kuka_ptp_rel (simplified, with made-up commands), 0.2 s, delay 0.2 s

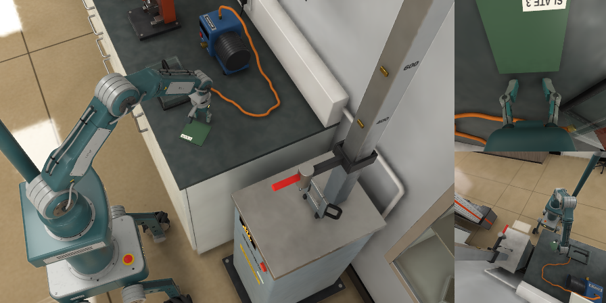R joints -26 48 83 0 49 -22, 553 256 16, 0 -1 -100, -74 67 0, 40. Base. Camera 334 -702 1439, 16 48 -86, 95 -32 0

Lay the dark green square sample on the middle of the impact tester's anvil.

; hold
